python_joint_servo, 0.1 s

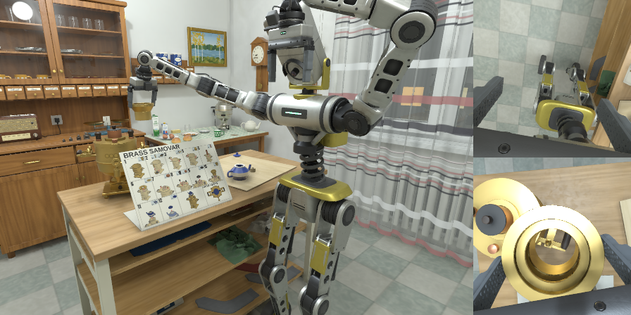R joints 124 62 -99 46 71 -107 53, 431 -639 418, 6 -28 -96, -98 -21 0, 108. L joints 157 34 -111 95 145 -106 58, 306 147 528, 0 0 -100, 0 -100 0, 110. Torso joints 474. Base. Camera 880 675 524, -58 -77 -27, -80 61 -1
right.servo_j([2.169, 1.090, -1.734, 0.796, 1.241, -1.859, 0.931])
right.gripper.move(0.108)
left.servo_j([2.747, 0.596, -1.939, 1.662, 2.538, -1.849, 1.021])
left.gripper.move(0.110)
torso.move(0.474)
base.move(0.000, 0.000, 0.000)

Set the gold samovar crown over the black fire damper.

right.servo_j([2.175, 1.093, -1.734, 0.806, 1.239, -1.865, 0.935])
right.gripper.move(0.098)
left.servo_j([2.750, 0.600, -1.938, 1.667, 2.540, -1.850, 1.022])
base.move(0.057, 0.001, 0.005)
